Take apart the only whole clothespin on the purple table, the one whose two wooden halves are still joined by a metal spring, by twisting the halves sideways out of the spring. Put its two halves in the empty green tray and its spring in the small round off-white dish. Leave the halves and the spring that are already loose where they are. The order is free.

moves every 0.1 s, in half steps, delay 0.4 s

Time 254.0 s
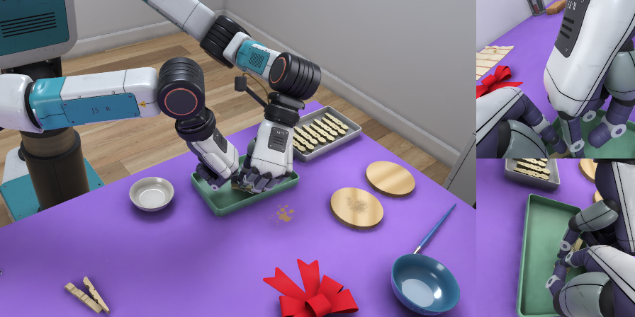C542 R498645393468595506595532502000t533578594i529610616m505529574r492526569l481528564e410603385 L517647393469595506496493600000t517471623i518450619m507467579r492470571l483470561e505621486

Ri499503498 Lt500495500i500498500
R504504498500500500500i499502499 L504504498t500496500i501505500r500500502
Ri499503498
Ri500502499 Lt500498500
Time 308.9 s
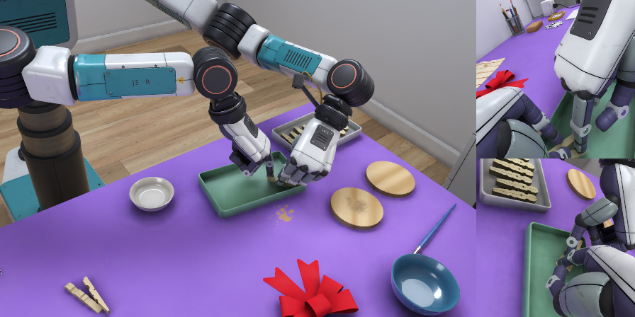C542 R514647402477597497597523487000t533578594i527614614m505529574r492526569l481528564e421594394 L537648400467594508526501596000t517459621i517441622m507468570r492471564l483469557e506610476

Lt497473485i504525490
R494522503i503488504
R494524503i502488504 L501506494
R496526502503500510500 L501506492
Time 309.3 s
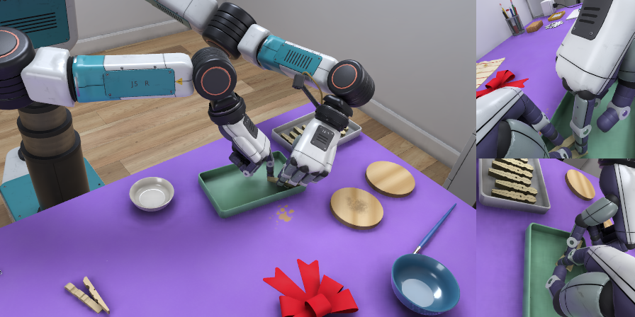C542 R515647402477597498597522487000t533578594i527614614m505529574r492526569l481528564e421594394 L537648400467594508526501596000t518459621i517441622m507468570r492471564l483469557e506609476

R496528502505500511500i501490503
R494528501505500512500i501493502 L501506490
R494526501505498511500i500499501
Ri500501500 L501506494
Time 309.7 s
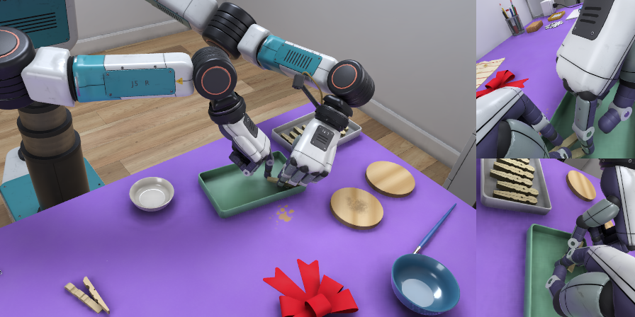C542 R515647403477597498597522488000t533578594i530607616m505529574r492526569l481528564e421594394 L537648400467594508527501596000t518459621i516441622m507468570r492471564l483469557e506609475

R494526501i500502500
R496526502
Ri501503499
hold
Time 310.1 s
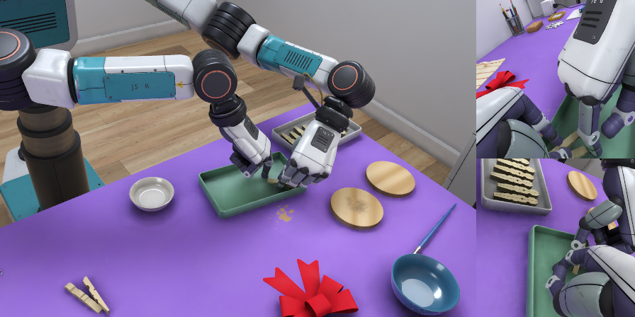C542 R515648403478597502597522489000t533578594i529602618m505529574r492526569l481528564e421595394 L537648399467594508527501596000t518459621i516441622m507468570r492471564l483469557e506609474

R496524500i501504499 Lt496473485
R496508502491498509500i502507498 L502506498
R496492502483498507500i502508498 L502506500
R501488494486496503500i501507497
R505490486490496499500i500505498
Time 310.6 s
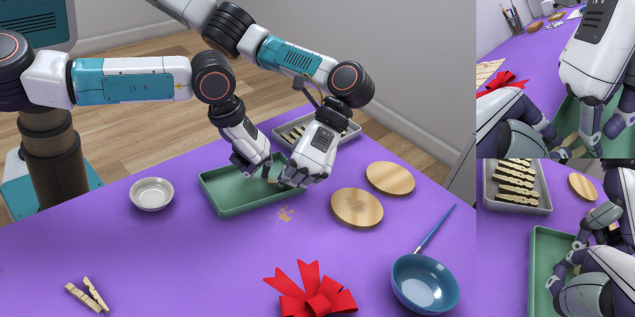C542 R515648403478598502597522489000t533578594i528603618m505529574r492526569l481528564e421596394 L537648399467594508526501596000t518459621i516441622m507468570r492471564l483469557e506609474

R507498485492496499500i499501500
R505502486494498499500i499499500
R503500492
R500500496i500499500
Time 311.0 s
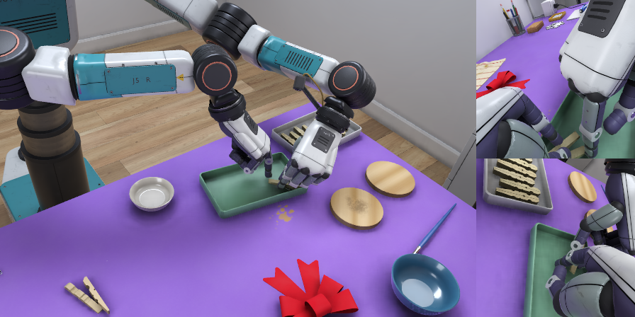C542 R515646402478597493597522489000t533578594i530611615m505529574r492526569l481528564e421594394 L537648399467594508526502596000t517459621i516441622m507468570r492471564l483469557e506609474

hold
hold
hold
hold
